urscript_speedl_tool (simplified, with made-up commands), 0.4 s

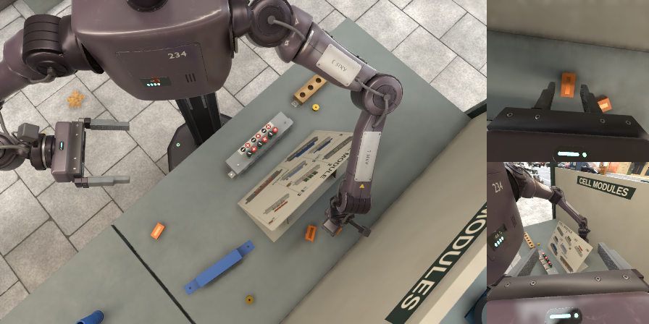R -245 607 179, 94 33 10, 15 -16 -98, 110. L 324 1108 57, 19 96 -18, -70 0 -71, 46. Base. Camera 1976, 0 97 25, 100 0 0

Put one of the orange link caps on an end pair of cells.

right: speedl(in_tool([-0.001, 0.001, 0.000, 0.00, 0.00, 0.00]), a=5)
right: rq_move(0)
left: speedl(in_tool([-0.012, 0.002, 0.066, 0.00, -0.01, 0.00]), a=5)
left: rq_move(147)
set_base([0.000, 0.000, 0.000])
